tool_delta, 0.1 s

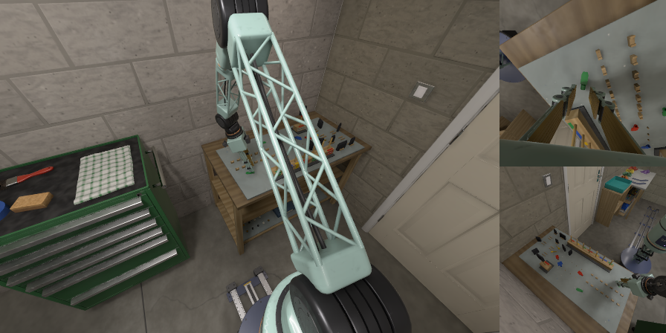R 5 783 808, 34 94 -2, 4 0 100, 36. Base. Camera 860, 0 70 72, 100 0 0

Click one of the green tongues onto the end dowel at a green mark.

R501500503500500500500 B500500500
